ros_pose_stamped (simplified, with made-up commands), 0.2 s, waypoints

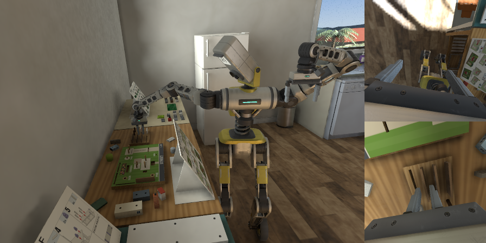R -159 -707 854, 0 0 -100, 18 -98 0, 22. L 289 181 1223, 0 0 -100, 0 -100 0, 110. Base. Camera 1264 -259 1540, -92 -9 -39, -7 100 -5
right_pose: {position: {x: -0.1588, y: -0.7072, z: 0.8537}, orientation: {x: -0.996, y: -0.092, z: 0.000, w: 0.001}}
right_gripper: {position: 0.0220}
left_pose: {position: {x: 0.2894, y: 0.1814, z: 1.2231}, orientation: {x: 1.000, y: 0.000, z: 0.000, w: 0.000}}
left_gripper: {position: 0.1100}
base: {forward: 0.0000, left: 0.0000, turn_left: 0.000}

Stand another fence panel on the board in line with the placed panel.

right_pose: {position: {x: -0.1590, y: -0.7069, z: 0.8538}, orientation: {x: -0.996, y: -0.092, z: 0.001, w: 0.000}}
left_pose: {position: {x: 0.2894, y: 0.1815, z: 1.2231}, orientation: {x: 1.000, y: 0.000, z: 0.000, w: 0.000}}
